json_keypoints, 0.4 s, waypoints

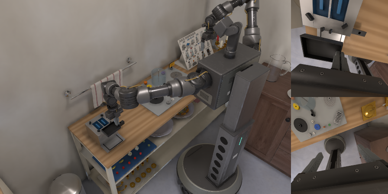R 373 -199 1177, 0 0 -100, 0 -100 0, 110. L 365 629 913, -14 -2 -99, 14 -99 0, 2. Base. Camera -640 1082 2094, 62 -42 -66, -59 -80 -4
{"right": {"points": [372.7, -199.4, 1297.3, 372.6, -134.4, 1177.3, 372.6, -264.4, 1177.3]}, "left": {"points": [380.9, 631.4, 1032.3, 366.2, 617.9, 913.5, 363.0, 639.9, 913.4]}, "base": [0.0, 0.0, 0.000]}

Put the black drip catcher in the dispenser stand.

{"right": {"points": [372.6, -199.6, 1297.3, 372.5, -134.5, 1177.3, 372.5, -264.5, 1177.3]}, "left": {"points": [381.3, 632.2, 990.7, 366.5, 618.5, 871.8, 363.4, 641.2, 871.8]}}
